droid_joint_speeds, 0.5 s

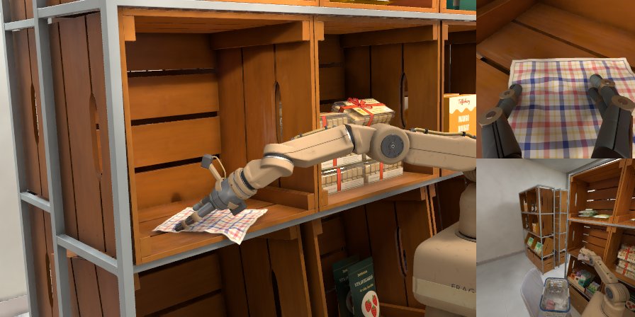R joints 39 69 35 -58 39 136, 465 -449 895, 29 -77 -56, -92 -40 7, 86, tips 0 -51 123, 10 49 124, -10 49 123. Torso joints 350. Camera 1243 392 1220, -73 -66 -18, -67 74 -3

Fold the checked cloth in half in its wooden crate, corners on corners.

[0.00, -0.05, -0.02, 0.06, 0.06, -0.11, 0.21, 0.000, 0.002, 0.000, 0.000, 0.000, 0.000, 0.000, 0.000, 0.000, 0.000]
